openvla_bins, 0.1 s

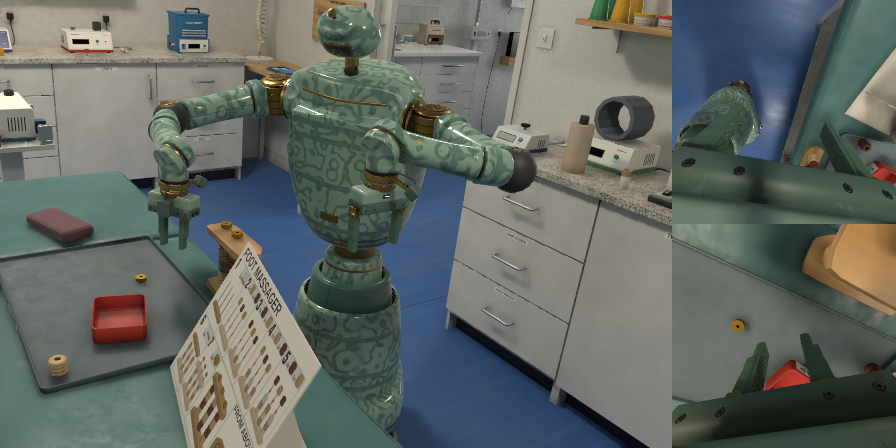R -383 42 1511, -10 93 35, 94 21 -28, 40. L 77 36 1319, -8 92 37, -83 15 -54, 95. Base. Camera 1463, 8 -92 -37

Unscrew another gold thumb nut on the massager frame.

146 119 120 125 154 139 92 128 128 128 128 128 128 220 128 128 128
